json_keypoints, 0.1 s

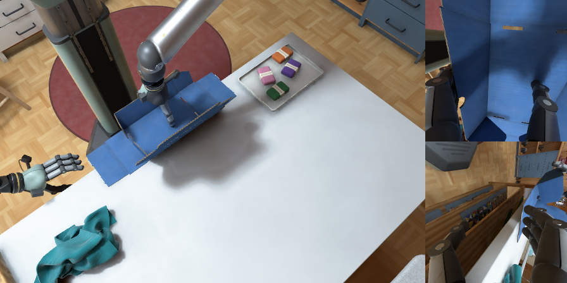R 342 -329 800, 18 80 -57, 1 58 82, 99, tips 0 -60 145, 23 57 147, 0 57 147, -23 57 147. L 346 18 849, -15 -1 -99, 99 -1 -15, 126, tips 0 75 145, 23 -74 146, 0 -74 147, -23 -74 146. Base. Camera 1003 -242 1841, -39 28 -88, 64 77 -4
{"right": {"points": [320.8, -425.3, 868.7, 341.5, -363.6, 751.5, 342.3, -294.5, 848.8], "thumb": [0.0, -59.8, 145.0], "index": [23.0, 57.3, 146.9], "middle": [0.0, 57.2, 147.1], "ring": [-23.0, 57.3, 147.1]}, "left": {"points": [364.2, 18.7, 967.8, 418.1, 17.6, 838.0, 273.7, 18.4, 860.3], "thumb": [0.0, 75.4, 144.7], "index": [23.0, -74.0, 146.5], "middle": [0.0, -73.8, 146.8], "ring": [-23.0, -73.9, 146.5]}, "base": [0.0, 0.0, 0.000]}

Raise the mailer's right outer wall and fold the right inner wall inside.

{"right": {"points": [320.4, -413.3, 839.6, 341.6, -351.6, 722.5, 343.1, -282.7, 819.9], "thumb": [0.0, -59.5, 145.5], "index": [23.0, 57.7, 146.8], "middle": [0.0, 57.6, 147.0], "ring": [-23.0, 57.7, 147.0]}, "left": {"points": [371.4, 24.0, 958.5, 417.9, 17.9, 826.1, 276.0, 36.0, 856.1], "thumb": [0.0, 75.1, 144.9], "index": [23.0, -74.0, 146.4], "middle": [0.0, -73.9, 146.7], "ring": [-23.0, -74.0, 146.4]}, "base": [0.1, 0.0, 0.000]}
